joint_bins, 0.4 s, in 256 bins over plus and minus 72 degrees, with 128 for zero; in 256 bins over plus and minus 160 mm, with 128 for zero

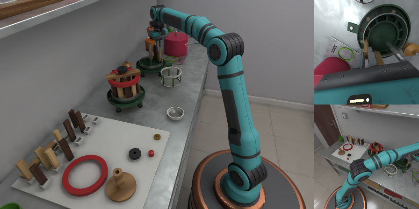R joints 74 23 68 0 89 -2, 283 -802 974, -1 0 -100, 96 30 -1, 10. Base. Camera 600 414 1499, -18 -76 -62, -97 25 -2

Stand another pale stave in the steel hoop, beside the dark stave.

128 128 128 128 128 128 69 128 128 128
